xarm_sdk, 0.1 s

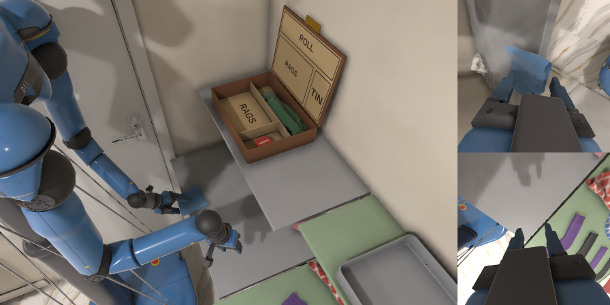R 423 -233 184, 26 0 -97, 79 -58 21, 45. L 315 107 14, 71 3 -70, -70 -2 -71, 73. Base. Camera 303 -669 1196, 20 63 -75, 93 -36 -5
right.set_servo_cartesian([423.4, -232.8, 184.2, 167.7, -8.9, 55.9])
right.set_gripper_position(406)
left.set_servo_cartesian([315.0, 107.2, 14.1, -134.7, 0.2, -87.8])
left.set_gripper_position(658)
base.move(0.0, 0.0, 0.0)

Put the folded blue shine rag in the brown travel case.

right.set_servo_cartesian([423.4, -232.9, 184.1, 167.7, -8.9, 55.9])
left.set_servo_cartesian([323.6, 107.2, 15.4, -131.2, 0.1, -87.8])
base.move(-0.1, -0.1, 0.0)
